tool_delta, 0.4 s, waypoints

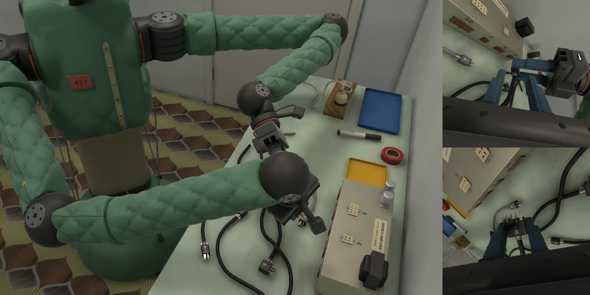R 173 649 527, 29 88 38, -68 47 -56, 32. L 160 614 595, 36 44 -82, -36 -75 -56, 36. Camera 771, 0 66 75, 100 -1 0

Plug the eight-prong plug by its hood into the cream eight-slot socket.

R494494491510499510490 L487502507489499492500
